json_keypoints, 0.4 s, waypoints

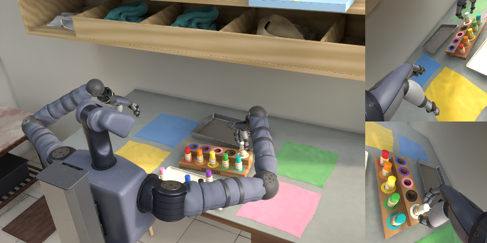R 641 -207 113, 0 0 -100, 64 77 0, 38, tips 15 20 124, 23 73 125, 6 73 125, -10 41 65, -22 39 59. L 470 260 222, 0 0 -100, -94 34 0, 96, tips 15 12 123, 21 -106 124, 4 -106 125, -13 -107 122, -28 -104 102. Base. Camera -686 -818 1128, 71 48 -52, 51 -85 -10
{"right": {"points": [640.8, -207.3, 232.7, 622.1, -229.5, 112.7, 659.3, -185.2, 112.6], "thumb": [14.6, 20.2, 124.2], "index": [23.5, 73.0, 125.2], "middle": [6.0, 72.9, 124.9], "ring": [-9.8, 41.1, 65.5], "little": [-21.6, 39.5, 59.2]}, "left": {"points": [470.1, 260.4, 342.0, 415.6, 279.9, 222.0, 524.6, 240.2, 222.1], "thumb": [15.1, 12.0, 123.1], "index": [21.1, -105.7, 124.2], "middle": [4.0, -106.2, 125.3], "ring": [-12.5, -106.9, 121.6], "little": [-28.1, -104.4, 102.2]}, "base": [0.0, 0.0, 0.000]}

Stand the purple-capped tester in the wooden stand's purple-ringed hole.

{"right": {"points": [641.1, -207.3, 247.1, 622.4, -229.5, 127.1, 659.6, -185.3, 127.1], "thumb": [14.7, 19.9, 124.3], "index": [23.4, 72.7, 125.1], "middle": [5.9, 73.0, 124.9], "ring": [-9.8, 40.1, 65.8], "little": [-21.4, 39.5, 59.3]}}
